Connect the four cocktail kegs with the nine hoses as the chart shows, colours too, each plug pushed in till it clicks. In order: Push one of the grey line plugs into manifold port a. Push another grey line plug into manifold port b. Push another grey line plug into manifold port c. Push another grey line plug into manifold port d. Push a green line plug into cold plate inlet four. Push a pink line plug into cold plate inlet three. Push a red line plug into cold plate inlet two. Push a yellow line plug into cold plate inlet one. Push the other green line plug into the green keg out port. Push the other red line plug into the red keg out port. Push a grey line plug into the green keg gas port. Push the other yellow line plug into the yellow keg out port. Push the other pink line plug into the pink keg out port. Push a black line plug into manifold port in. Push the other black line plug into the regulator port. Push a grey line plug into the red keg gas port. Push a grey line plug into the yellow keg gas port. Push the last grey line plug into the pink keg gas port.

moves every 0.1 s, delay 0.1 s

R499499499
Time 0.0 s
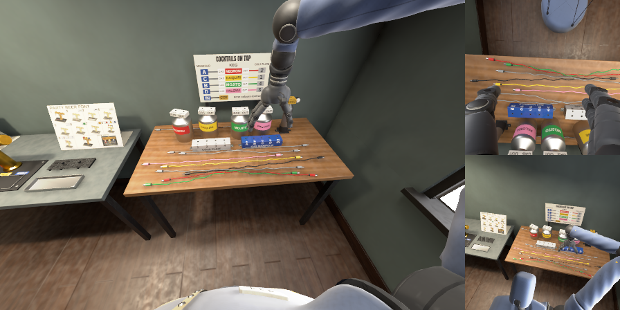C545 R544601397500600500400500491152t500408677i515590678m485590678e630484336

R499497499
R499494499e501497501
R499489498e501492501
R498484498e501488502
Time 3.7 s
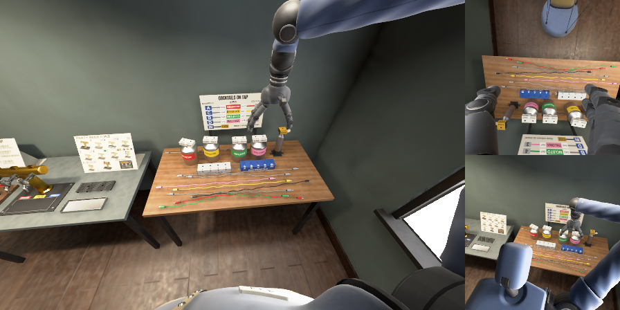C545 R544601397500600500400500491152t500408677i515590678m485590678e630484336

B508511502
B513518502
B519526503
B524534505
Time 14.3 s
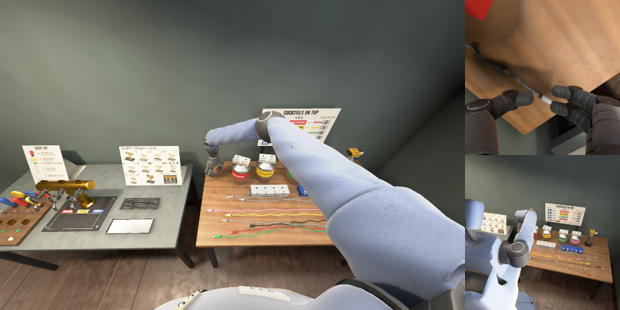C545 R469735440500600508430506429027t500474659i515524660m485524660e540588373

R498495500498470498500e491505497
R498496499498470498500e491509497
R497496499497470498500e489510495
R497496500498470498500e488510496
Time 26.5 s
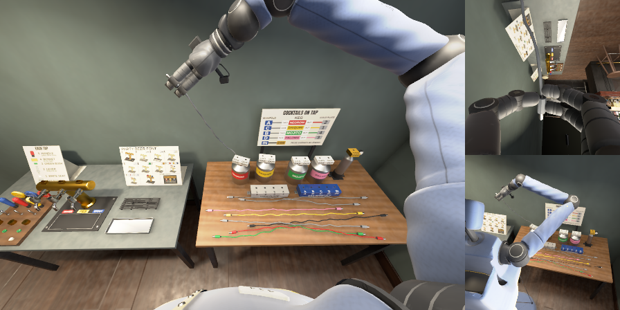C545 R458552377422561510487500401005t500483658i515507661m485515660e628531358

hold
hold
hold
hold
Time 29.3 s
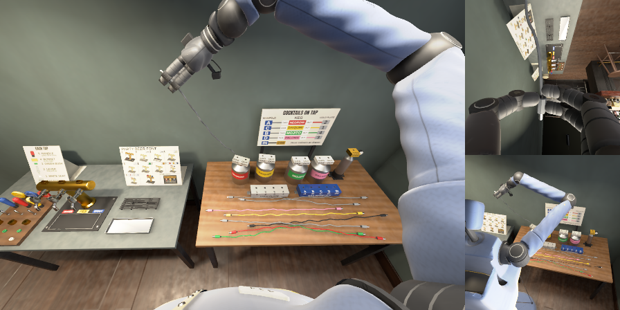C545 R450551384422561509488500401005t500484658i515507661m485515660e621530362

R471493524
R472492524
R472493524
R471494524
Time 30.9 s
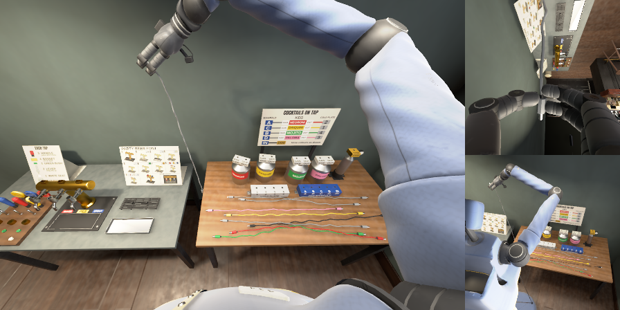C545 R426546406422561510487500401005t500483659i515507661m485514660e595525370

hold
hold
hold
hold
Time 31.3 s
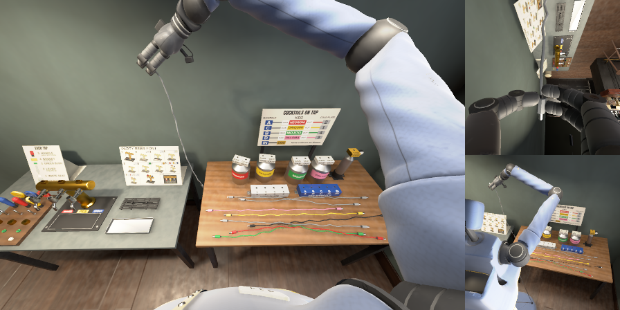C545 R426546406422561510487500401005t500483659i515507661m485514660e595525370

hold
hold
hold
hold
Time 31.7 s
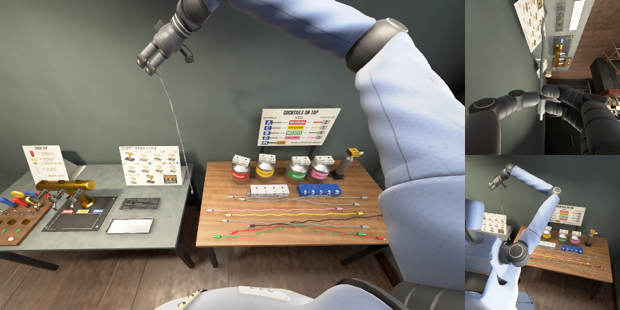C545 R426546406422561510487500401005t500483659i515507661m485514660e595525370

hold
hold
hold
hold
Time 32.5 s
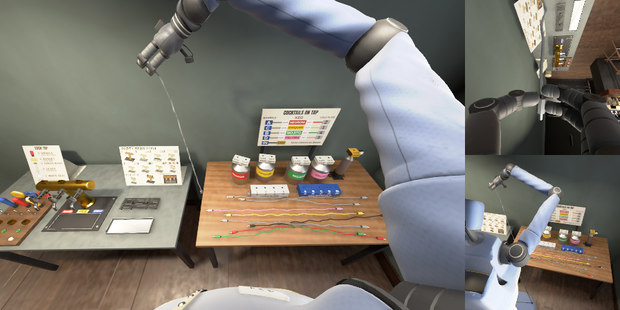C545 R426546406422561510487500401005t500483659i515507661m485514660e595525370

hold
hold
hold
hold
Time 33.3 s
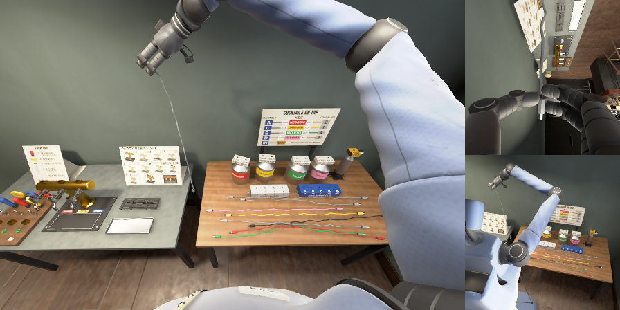C545 R426546406422561510487500401005t500483659i515507661m485514660e595525370

hold
hold
hold
hold
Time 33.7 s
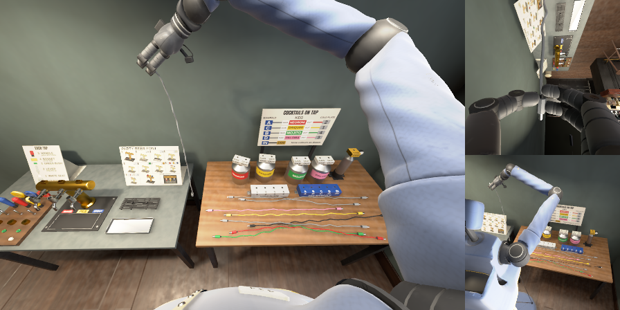C545 R426546406422561510487500401005t500483659i515507661m485514660e595525370

hold
hold
hold
hold
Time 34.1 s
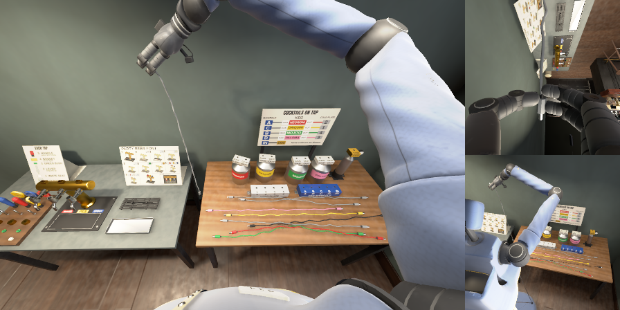C545 R426546406422561510487500401005t500483659i515507661m485514660e595525370

hold
hold
hold
hold
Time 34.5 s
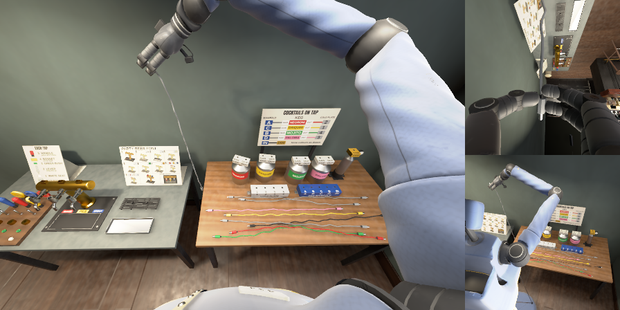C545 R426546406422561510487500401005t500483659i515507661m485514660e595525370

hold
hold
hold
hold
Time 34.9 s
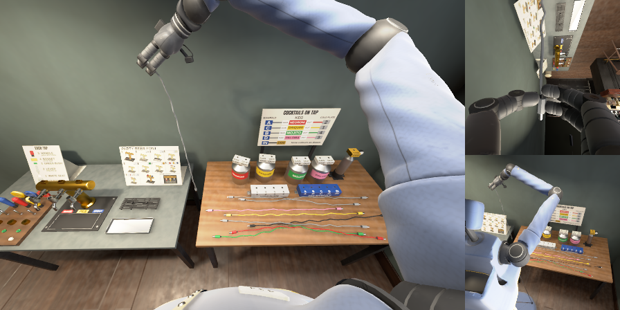C545 R426546406422561510487500401005t500483659i515507661m485514660e595525370

hold
hold
hold
hold
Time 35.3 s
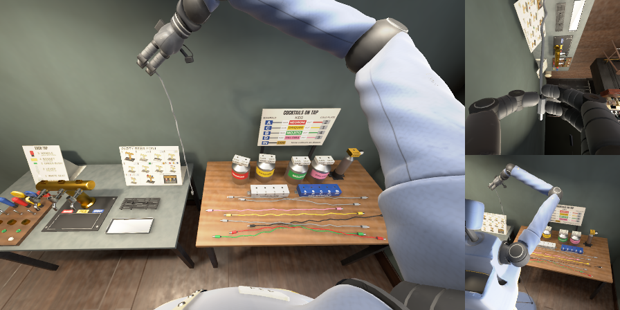C545 R426546406422561510487500401005t500483659i515507661m485514660e595525370

hold
hold
hold
hold
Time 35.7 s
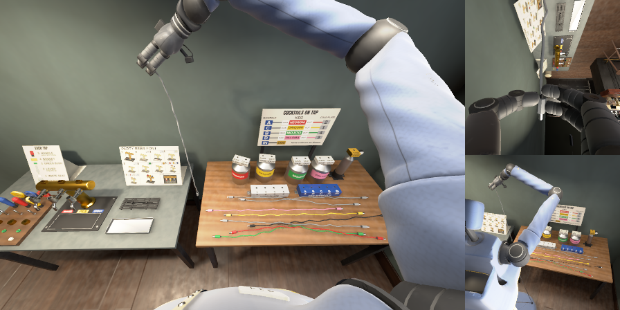C545 R426546406422561510487500401005t500483659i515507661m485514660e595525370

hold
hold
hold
hold
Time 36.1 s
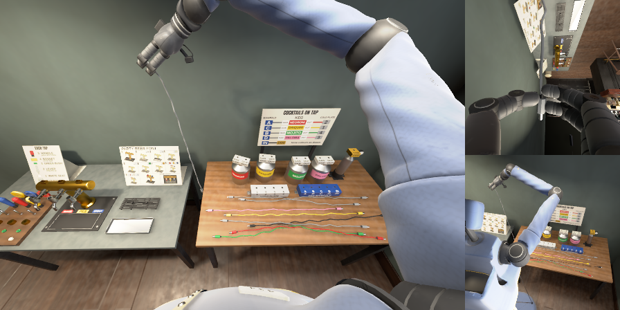C545 R426546406422561510487500401005t500483659i515507661m485514660e595525370

hold
hold
hold
hold
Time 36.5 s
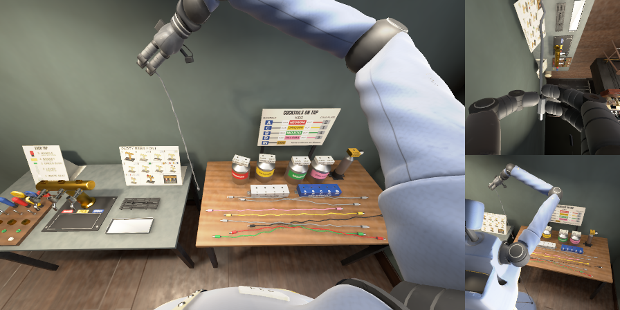C545 R426546406422561510487500401005t500483659i515507661m485514660e595525370

hold
hold
hold
hold
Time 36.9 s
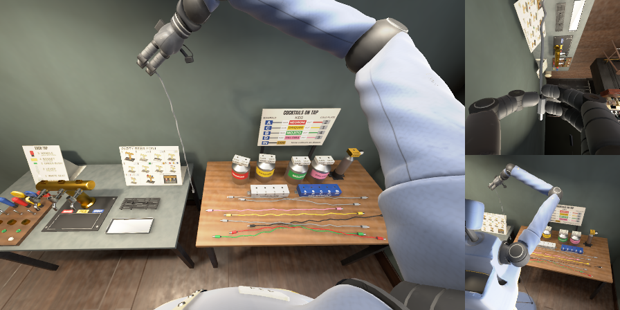C545 R426546406422561510487500401005t500483659i515507661m485514660e595525370

hold
hold
hold
hold
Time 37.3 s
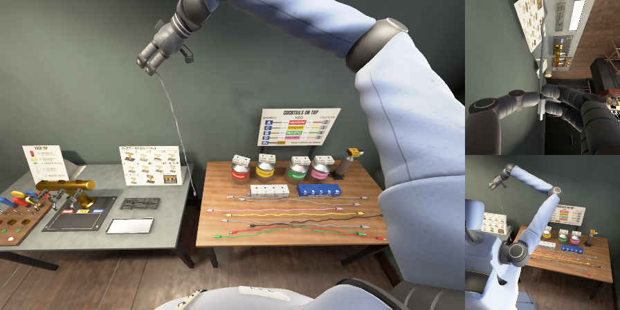C545 R426546406422561510487500401005t500483659i515507661m485514660e595525370

hold
hold
hold
hold
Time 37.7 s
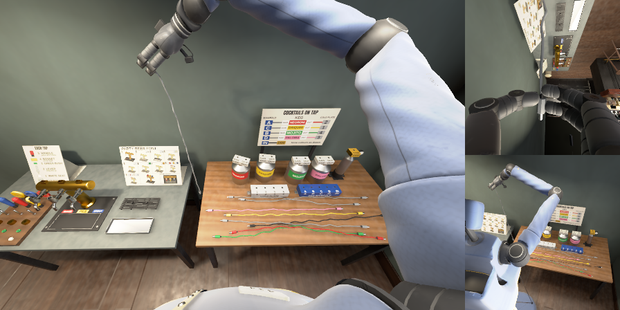C545 R426546406422561510487500401005t500483659i515507661m485514660e595525370

hold
hold
hold
hold
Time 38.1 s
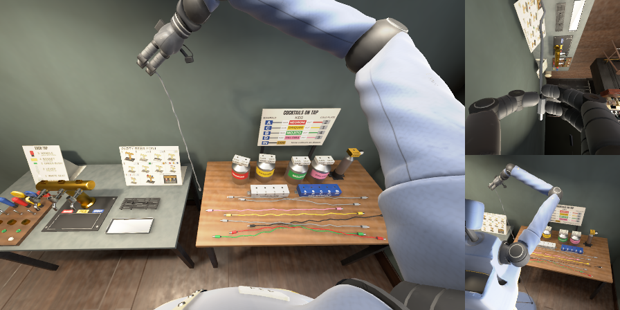C545 R426546406422561510487500401005t500483659i515507661m485514660e595525370

hold
hold
hold
hold
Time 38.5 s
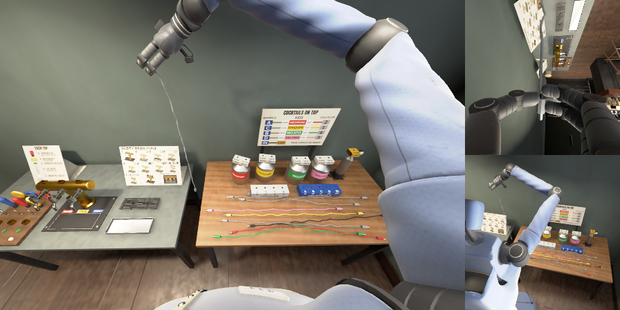C545 R426546406422561510487500401005t500483659i515507661m485514660e595525370

hold
hold
hold
hold
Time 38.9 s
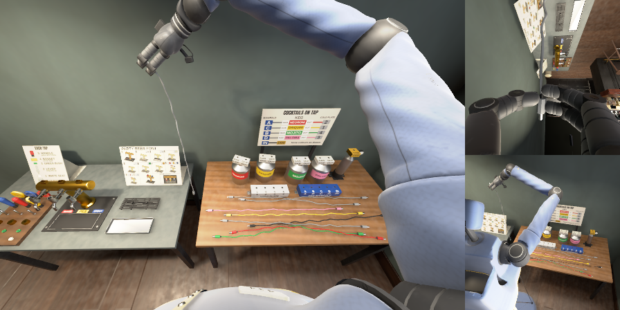C545 R426546406422561510487500401005t500483659i515507661m485514660e595525370

hold
hold
hold
hold
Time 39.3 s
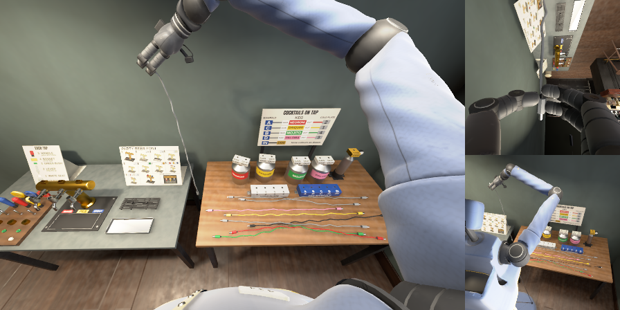C545 R426546406422561510487500401005t500483659i515507661m485514660e595525370

hold
hold
hold
hold
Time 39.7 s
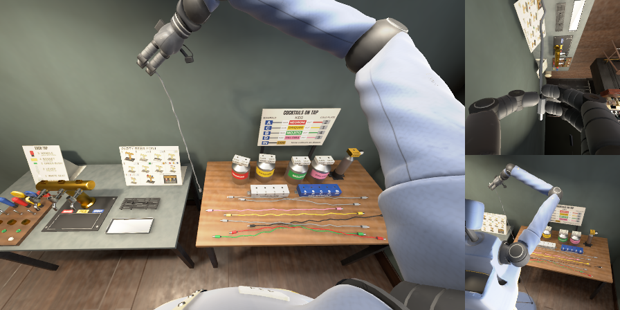C545 R426546406422561510487500401005t500483659i515507661m485514660e595525370

hold
R507485492e508492496
R516472485e516485492
R521466482t500513492i500487492m500489494
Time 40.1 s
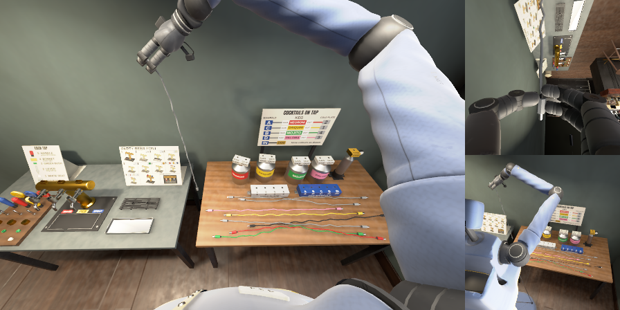C545 R428544405422561510487500401005t500483659i515507661m485514660e596523369

R520468482
R518472484t500515491i500486491m500488493
R517478484t500516490i500485490m500486493
R517486485t500517490i500484490
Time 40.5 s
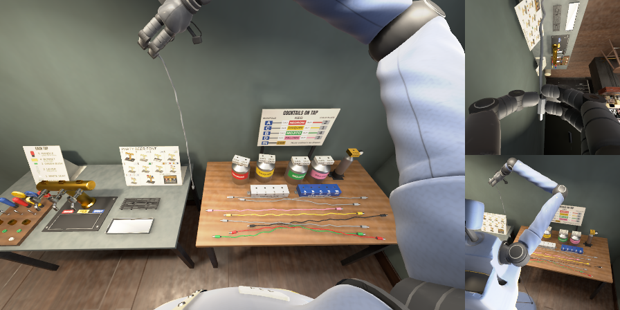C545 R438530398422561510487500401005t500483659i515507661m485514660e603517366

R518492484
R519496483t500516491i500486491m500487493
R519498483t500512493i500488493m500490495
R519500483
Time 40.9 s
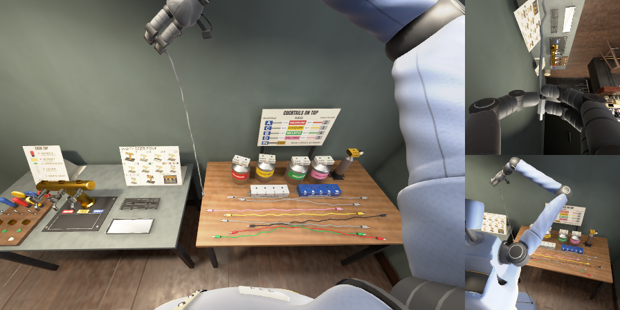C545 R447527392422561510487500401005t500483659i515507661m485514660e612516362

R518501484t500513493m500489495e522504491
R518502484
R518503483
R518506484
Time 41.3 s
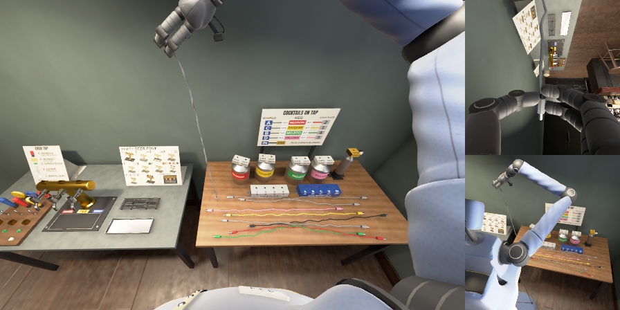C545 R455528386422561510487500401005t500483659i515507661m485514660e621517359

R519508484
R519510484
R517512484
R513516489t500515491i500486491m500487493
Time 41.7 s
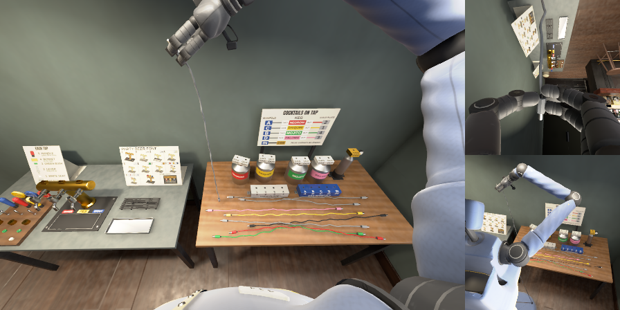C545 R465532379422561511487500401005t500483659i515507661m485514660e630521355

R508520494t500513493i500488493m500489495
R508522497e516514493
R512522498e519516491
R518519498e522516488
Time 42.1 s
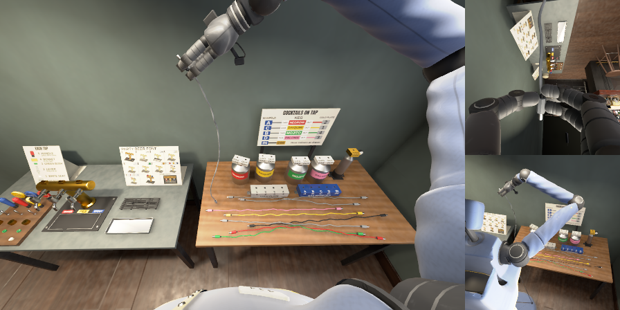C545 R470541377422561510487500401005t500483659i515507661m485514661e636527352

R520515498e521516488
R512507498e514510492
R502502499
R497499499
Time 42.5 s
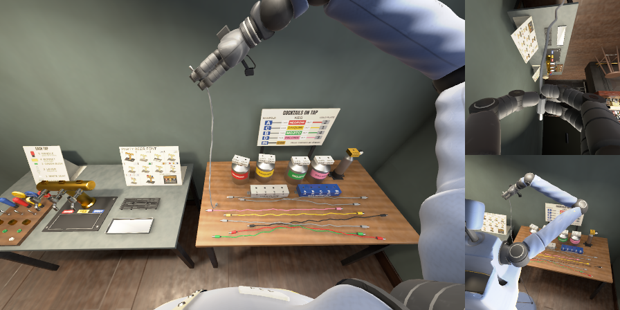C545 R476547378421561510487500401005t500483659i515507661m485514661e643532349

R497499499500500499500
hold
hold
hold
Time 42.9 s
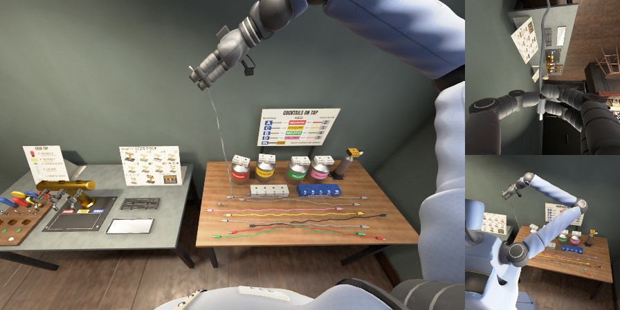C545 R476547378422562510487500401005t500483659i515507661m485514661e643532349

hold
hold
R498498498
hold
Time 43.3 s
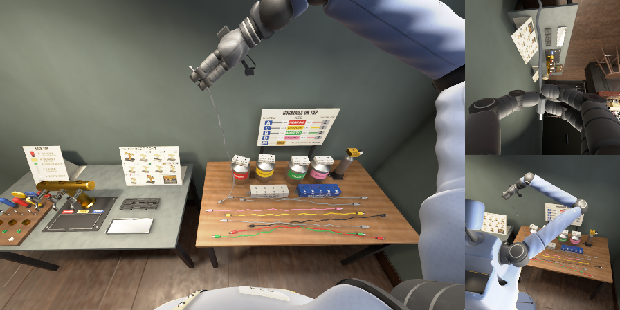C545 R476547378422562510487500401005t500483659i515507661m485514661e643532349

R499499498
hold
hold
hold
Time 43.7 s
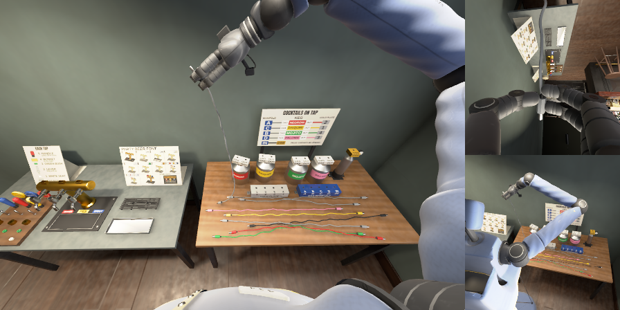C545 R477547378422562510487500401005t500483659i515507661m485514661e644532349

hold
hold
hold
hold
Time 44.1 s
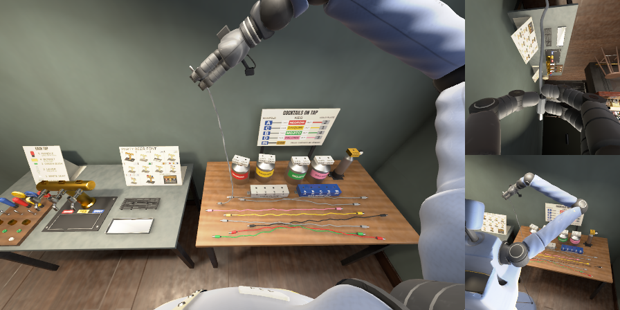C545 R476547378422562510487500401005t500483659i515507661m485514661e643532349

hold
hold
hold
hold
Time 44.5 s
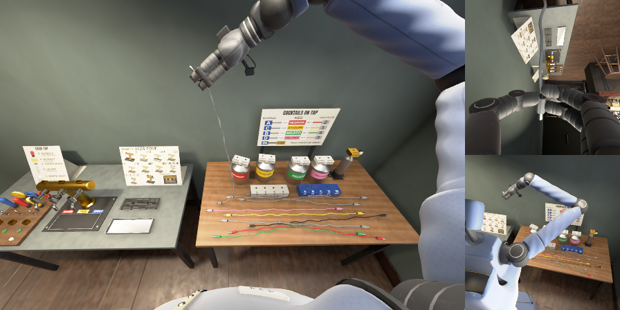C545 R477547378422562510487500401005t500483659i515507661m485514661e643532349

hold
hold
R511501498498501500500
R525503497496503500500
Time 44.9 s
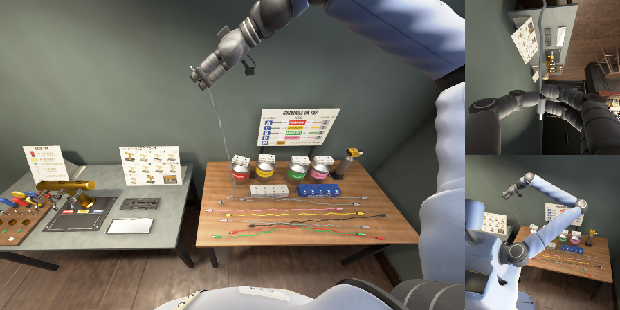C545 R477547378422562510487500401005t500483659i515507661m485514661e644532349

R538504496493504501500
R544505496491505500500
R546507497489506500500t500514492i500487492m500488494
R545508497488506500500t500515491i500486491m500487493e533512467
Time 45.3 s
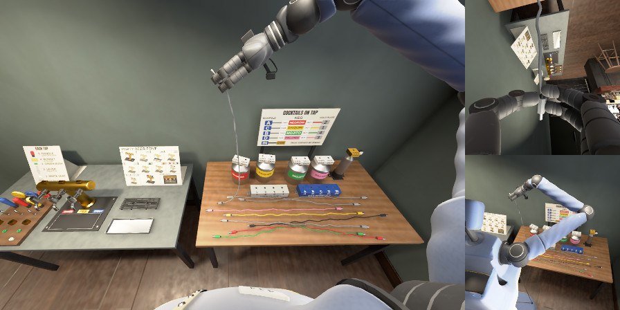C545 R492549377422562509481491402005t500483659i515507661m485514661e656537339

R544510497488506499500t500517490i500485490m500486492e533511466
R543511497488506499500t500518489i500484490m500485492e530510466
R543513497488507499500
R544516498488507499500
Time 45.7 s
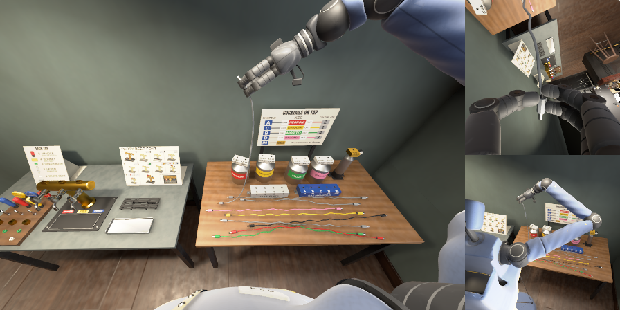C545 R514555377423563505471472409004t500484659i515507661m485514661e669542326

R543519498488507498500
R542520498487508498500
R540523498487508497500
R538526498487508497500
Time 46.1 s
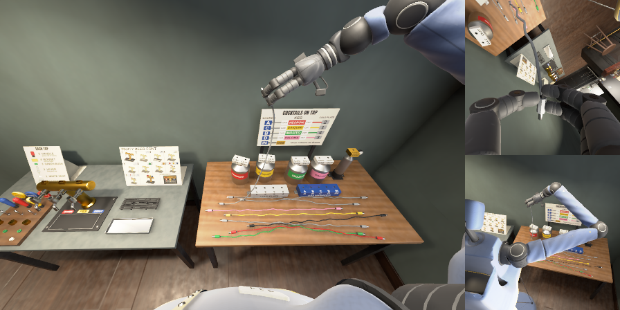C545 R534564376424565502460456420004t500484659i515507662m485514661e679547312

R535528499487508497500
R534530499487509497500
R533531499487510496500e512505477
R534533499487510496500
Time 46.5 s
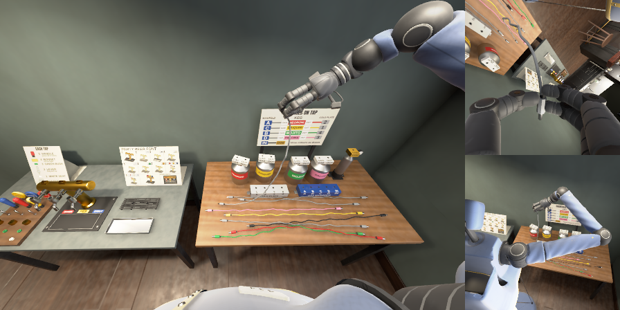C545 R550577377427568499448443436004t500484659i515507662m485514661e685552302

R533532499488510496500
R532533499488510495500t500516491i500485491m500486493
R531533499488511495500t500516490i500484490m500486492
R531533499488511495500t500517490m500485492
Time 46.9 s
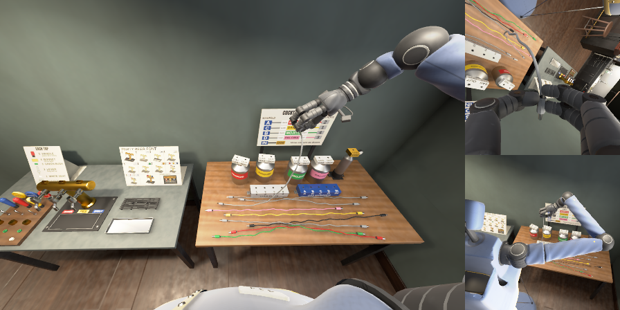C544 R563590377430571497438437454004t500484659i515507662m485514661e689554293

R532532498488511495500
R532532498488512495500
R532532499489513494500
R533533499489513494500
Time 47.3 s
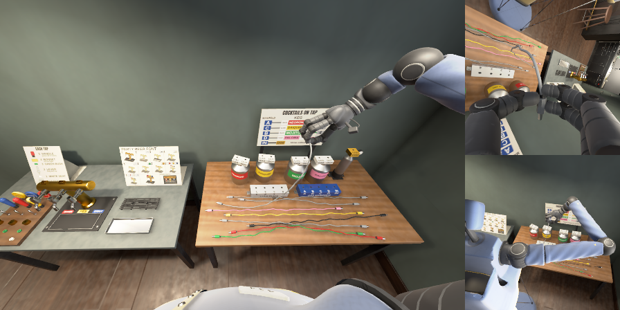C545 R579607377434575496427435481004t500484659i515507662m485514661e692557287

R532532499490513494500
R532533499490513493500
R532533499490513493500
R531532499490513494500
